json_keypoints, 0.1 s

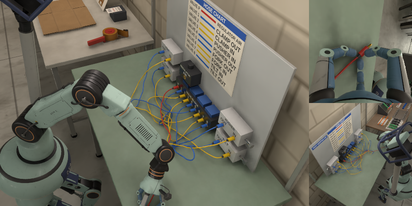R 415 -278 9, -27 -52 -81, -95 3 30, 22, tips 0 -19 133, 16 10 132, -17 9 132. Base. Camera 447 -811 1105, 1 72 -70, 100 -2 0
{"arm": {"points": [448.3, -214.8, 106.1, 435.6, -278.5, 3.0, 395.4, -277.1, 15.7], "thumb": [0.0, -19.3, 132.6], "index": [16.4, 9.5, 132.2], "middle": [-16.6, 9.2, 132.4]}, "base": [0.0, 0.0, 0.000]}

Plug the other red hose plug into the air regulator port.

{"arm": {"points": [448.4, -214.8, 104.5, 431.7, -278.3, 2.7, 399.3, -277.2, 13.0], "thumb": [0.0, -14.3, 132.6], "index": [12.4, 7.5, 132.2], "middle": [-12.6, 7.2, 132.4]}}
